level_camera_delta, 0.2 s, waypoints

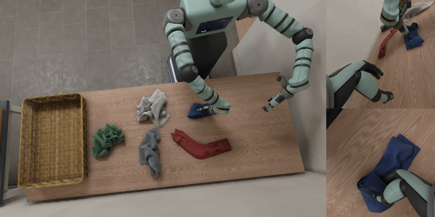R 219 1150 217, -86 50 2, 50 86 -1, 7, tips 13 31 103, 17 49 104, 3 51 105. L 605 1036 230, -1 100 0, 61 0 79, 46, tips 13 -10 105, 18 -69 106, 3 -69 106. Base. Camera 1186, -1 98 20, 100 1 0

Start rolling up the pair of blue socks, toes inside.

R500500500500496501493t501507498i500495498m500498499 L499500500500498499501t500500500i500500500m500500500 B500500500
